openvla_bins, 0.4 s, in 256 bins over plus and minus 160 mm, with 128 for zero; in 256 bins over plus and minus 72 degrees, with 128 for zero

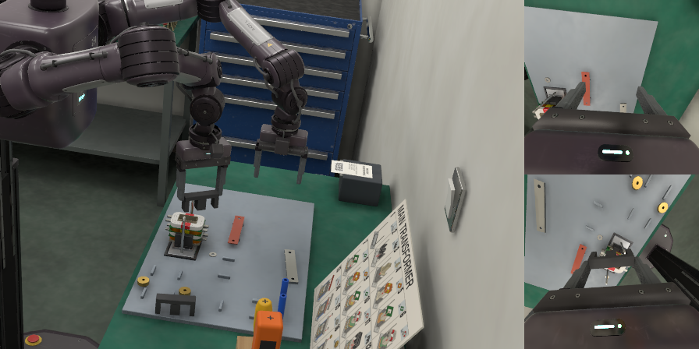R -138 38 1645, -11 88 46, -90 10 -42, 80. L 39 1 1819, -12 88 46, 99 15 -4, 95. Base. Camera 975, 12 -88 -46

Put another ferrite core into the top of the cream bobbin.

108 109 144 136 68 97 166 128 128 128 128 128 128 220 128 128 128
